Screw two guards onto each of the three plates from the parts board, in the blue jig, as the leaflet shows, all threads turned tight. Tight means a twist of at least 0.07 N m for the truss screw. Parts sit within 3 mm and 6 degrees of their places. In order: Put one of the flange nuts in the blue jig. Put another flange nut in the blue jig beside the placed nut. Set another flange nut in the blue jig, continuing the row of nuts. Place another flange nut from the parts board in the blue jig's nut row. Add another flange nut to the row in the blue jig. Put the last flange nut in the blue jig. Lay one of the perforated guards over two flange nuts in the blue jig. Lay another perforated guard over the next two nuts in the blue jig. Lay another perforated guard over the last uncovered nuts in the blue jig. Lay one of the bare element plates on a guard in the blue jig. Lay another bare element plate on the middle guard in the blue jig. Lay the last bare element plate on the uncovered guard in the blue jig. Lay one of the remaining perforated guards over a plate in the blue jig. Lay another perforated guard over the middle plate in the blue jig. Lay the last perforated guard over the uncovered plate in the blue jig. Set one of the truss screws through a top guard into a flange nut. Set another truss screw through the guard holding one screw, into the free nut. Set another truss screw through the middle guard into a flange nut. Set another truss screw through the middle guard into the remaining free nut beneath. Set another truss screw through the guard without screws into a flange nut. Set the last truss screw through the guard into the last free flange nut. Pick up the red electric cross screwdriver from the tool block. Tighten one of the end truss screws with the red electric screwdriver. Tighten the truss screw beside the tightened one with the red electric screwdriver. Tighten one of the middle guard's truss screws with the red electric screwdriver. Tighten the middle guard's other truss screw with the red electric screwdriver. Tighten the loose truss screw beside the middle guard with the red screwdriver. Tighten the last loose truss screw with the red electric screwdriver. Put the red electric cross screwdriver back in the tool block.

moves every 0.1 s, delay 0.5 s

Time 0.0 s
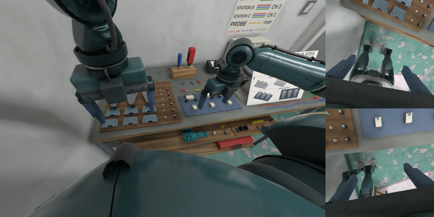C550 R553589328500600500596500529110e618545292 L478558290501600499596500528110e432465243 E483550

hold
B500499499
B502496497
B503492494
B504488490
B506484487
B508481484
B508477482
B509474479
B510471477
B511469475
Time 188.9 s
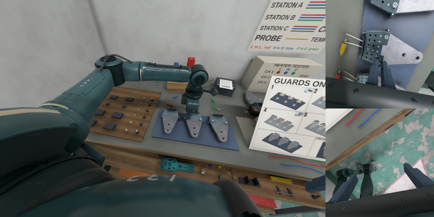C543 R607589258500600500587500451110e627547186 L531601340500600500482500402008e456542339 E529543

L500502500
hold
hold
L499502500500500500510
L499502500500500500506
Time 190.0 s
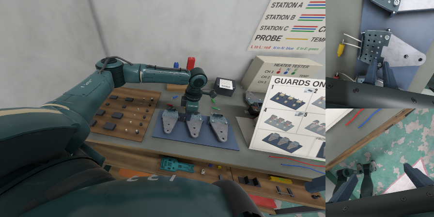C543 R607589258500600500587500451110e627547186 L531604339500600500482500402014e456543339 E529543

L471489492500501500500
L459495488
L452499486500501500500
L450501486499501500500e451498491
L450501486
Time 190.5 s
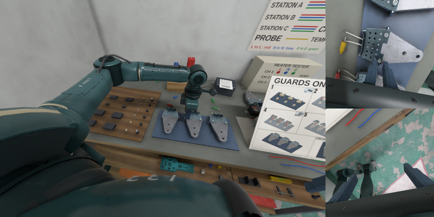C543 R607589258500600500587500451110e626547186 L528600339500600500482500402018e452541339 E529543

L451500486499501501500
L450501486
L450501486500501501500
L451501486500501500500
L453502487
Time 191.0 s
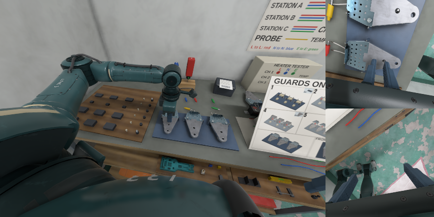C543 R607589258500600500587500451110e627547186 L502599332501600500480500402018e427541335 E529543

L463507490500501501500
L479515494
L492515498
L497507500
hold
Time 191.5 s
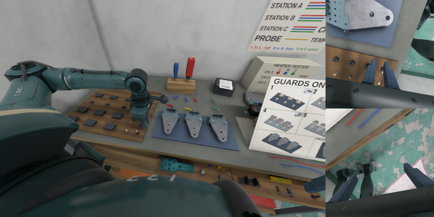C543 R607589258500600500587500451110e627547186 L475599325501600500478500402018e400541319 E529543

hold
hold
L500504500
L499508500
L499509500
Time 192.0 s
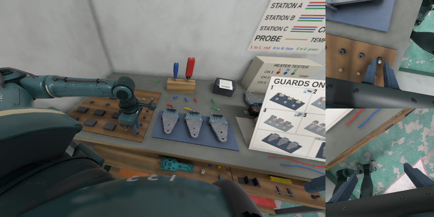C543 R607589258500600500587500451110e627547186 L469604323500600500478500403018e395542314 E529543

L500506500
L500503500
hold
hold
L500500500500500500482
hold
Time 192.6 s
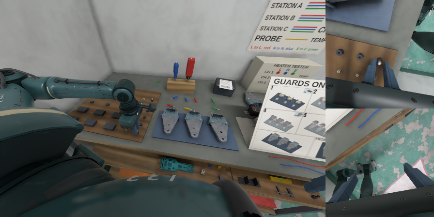C543 R607589258500600500587500451110e627547186 L469607323500600500478500403018e395543314 E529543

hold
hold
hold
hold
L500490500
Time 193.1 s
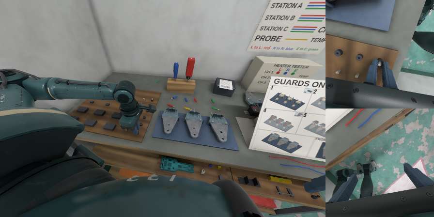C543 R607589258500600500587500451110e627547186 L469608323500600500478500403008e395543314 E529543

L502480500
L507475502
L515475506
L528484512499499500500
Re500500501 L541494518e539495533
L547499520500499500500e546495533
L547499520e547497528
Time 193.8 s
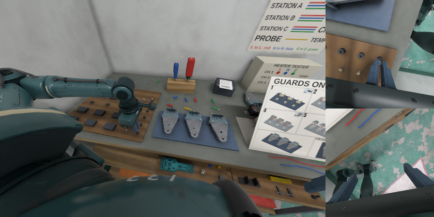C543 R607589258500600500587500451110e627547186 L470602323500600500478500403008e396542315 E529543

L547500519501499499500e546499523
L547500520501498499500e547499519
L546501520e545499515
L543502518
L531506513
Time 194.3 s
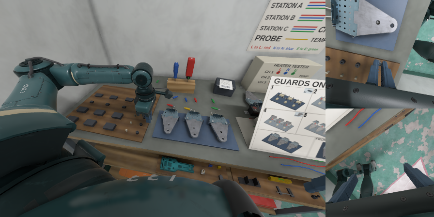C543 R607589258500600500587500451110e627547186 L489595331499600499479499402008e417539331 E529543

L517511508501499500500
L507509504
hold
hold
hold
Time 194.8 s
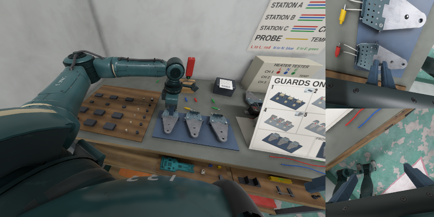C543 R607589258500600500587500451110e626547186 L514596341500600500481499402008e440539338 E529543

L499501500
L498502500
L499503500
L500504500
L500505500
L500505500
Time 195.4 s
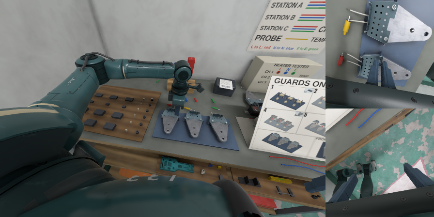C543 R607589258500600500587500451110e627547186 L517599342500600500482500402008e442540338 E529543

L500504500
hold
hold
hold
L500502500
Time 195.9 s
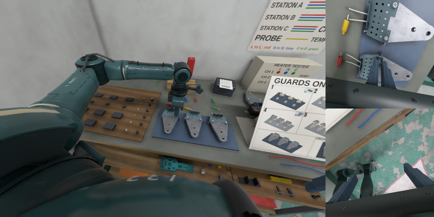C543 R607589258500600500587500451110e627547186 L517601342499600500482500402008e442541338 E529543

L501505500
L501506500
L500504500
L499503500
L499503500
hold
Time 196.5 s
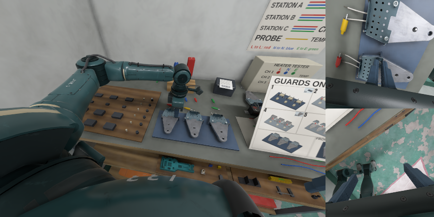C543 R607589258500600500587500451110e627547186 L517602342500600500482500402008e442542338 E529543

hold
L500501500
L500499500
hold
L499499499
L499501499
L499503500
L500503500
hold
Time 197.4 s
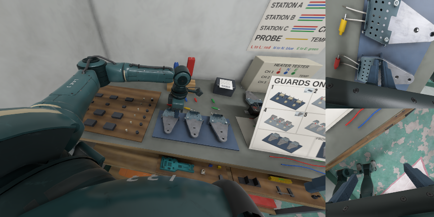C543 R607589258500600500587500451110e627547186 L517603342500600500482500402008e442542338 E529543

L500501501
hold
hold
L500501500500500500510
L500501500500500500506
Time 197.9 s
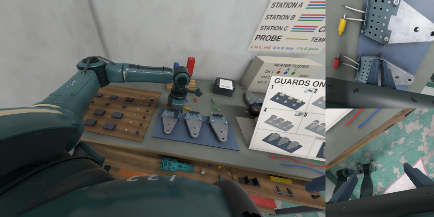C543 R607589258500600500587500451110e627547186 L517604342500600500482500402008e442543338 E529543

hold
hold
hold
L500495500
L499490501500500500504
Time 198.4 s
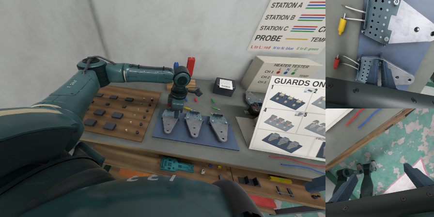C543 R607589258500600500587500451110e627547186 L517604342499600500482500402017e442543338 E529543

L491487505
L481487510
L469492515500501500500
L460498520e464497492
L457500522500501500500e464497488
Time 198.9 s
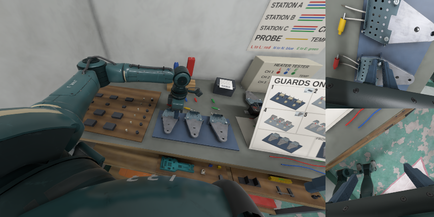C543 R607589258500600500587500451110e627547186 L517603342499600500482500402014e442542338 E529543

L457500523500501500500e466499487
L459501527500501500500e471501488
L465500533500501500500e481500491
L477500539
L487500545500501501500
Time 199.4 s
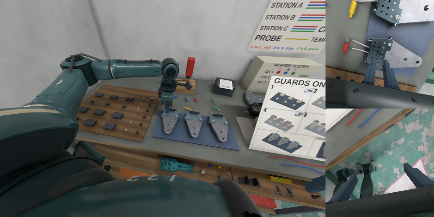C543 R607589258500600500587500451110e627547186 L502599350500600500481500402018e426541335 E529543

L495502545
L499505541
L501511527501501500500
L502515513
L501510504
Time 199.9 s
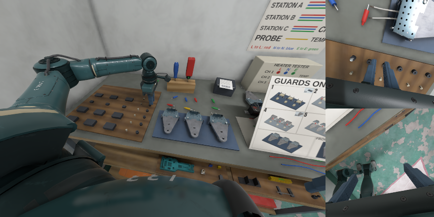C543 R607588258500600500587500451110e627547186 L484598369500600499479500402018e419540332 E529543

L501504501
hold
hold
hold
hold
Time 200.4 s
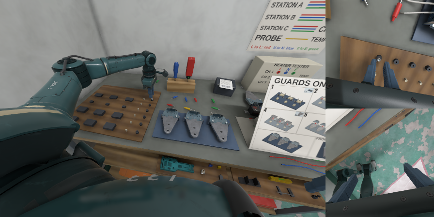C543 R607589258500600500587500451110e627547186 L483603384500600499477499403018e426543335 E529543

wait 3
L501504500
L501509500
L500509500
L500506500
L500503500
hold
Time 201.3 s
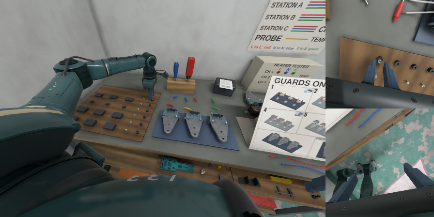C543 R607589258500600500587500451110e627547186 L484604384500600500477500403018e427543335 E529543

hold
L500500499500500500482
hold
L500500500
hold
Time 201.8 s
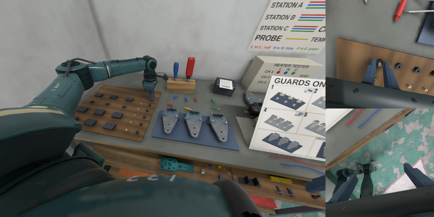C543 R607589258500600500587500451110e627547186 L484607384500600500477500403018e427544335 E529543

hold
hold
hold
hold
L500491500
L500480499
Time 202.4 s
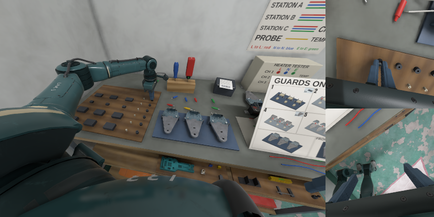C543 R607589258500600500587500451110e627547186 L484607384500600500477500403008e427544335 E529543

Re500501500 L500475495e496487499
L500475488
L500483474500499500500
L500492460
L504497454499499500500
L510500455499498500500
L519501458
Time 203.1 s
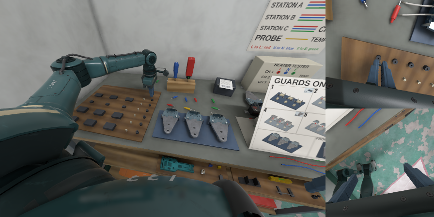C543 R607589258500600500587500451110e627547186 L484597381500600500477500403008e425540334 E529543

L528501462499499500500
L534501468e520497509
L534501473499499499500e524497510
L524506482e519500507
L513511491
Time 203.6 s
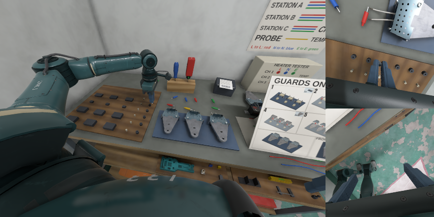C543 R607589258500600500587500451110e627547186 L488595358500600501480501402008e418540331 E529543

L505508497
L501503499
hold
hold
L499501500
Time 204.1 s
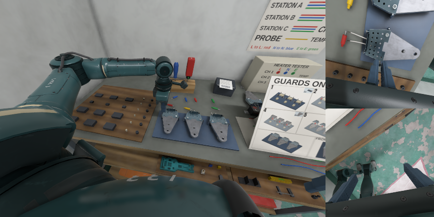C543 R607589258500600500587500451110e627547186 L502598345500600500481500402008e427540335 E529543

L499503499
L499503499
L500503500
L500505500
L500506500
L500504500
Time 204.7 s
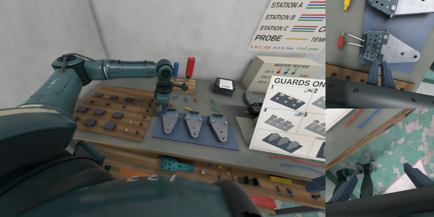C543 R607589258500600500587500451110e627547186 L502599345500600500481500402008e427540335 E529543

hold
hold
L500500500
L501497500
L501494500
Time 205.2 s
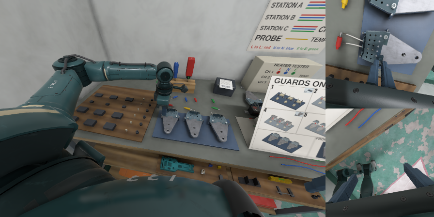C543 R607589258500600500587500451110e627547186 L502601345501600500481500402008e427541335 E529543

L500494500
hold
L500499500
hold
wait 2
L500502500
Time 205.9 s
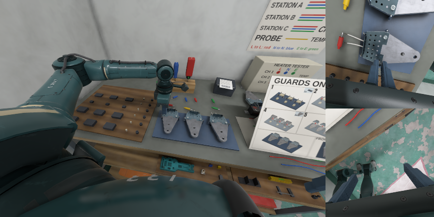C543 R607589258500600500587500451110e627547186 L502599345500600500481500402008e427540335 E529543

L500503500
L499503500
L500504500
L500506500
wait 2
L500499500
L500497500
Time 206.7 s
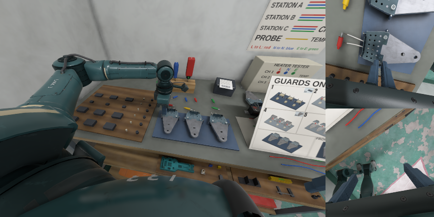C543 R607589258500600500587500451110e627547186 L502600345500600500481500402008e427541335 E529543

L501494500
L501494500
L500497500
hold
hold
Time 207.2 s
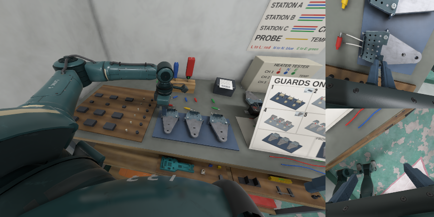C543 R607589258500600500587500451110e627547186 L502600345500600500481500402008e427541335 E529543

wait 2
L499502501
L499503501
L499503500
L500504500
L500506500
hold
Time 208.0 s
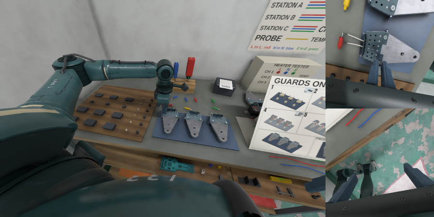C543 R607589258500600500587500451110e627547186 L502599345500600500481500402008e427541335 E529543

hold
L500500500
L500498500
L500495500
L500494500
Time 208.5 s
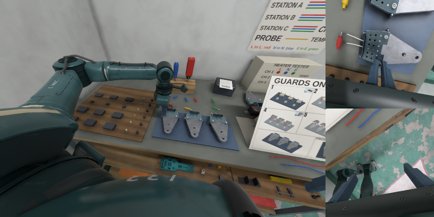C543 R607589258500600500587500451110e627547186 L502601345500600500481500402008e427541335 E529543

L500496500
hold
hold
hold
L500501500
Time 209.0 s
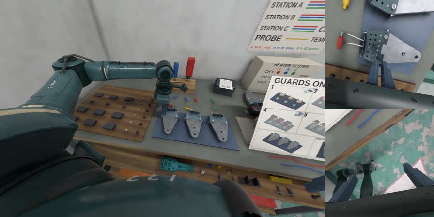C543 R607589258500600500587500451110e627547186 L502599345501600500481500402008e427541335 E529543

L501502499
L501503499
L500503500
L500504500
L500506500
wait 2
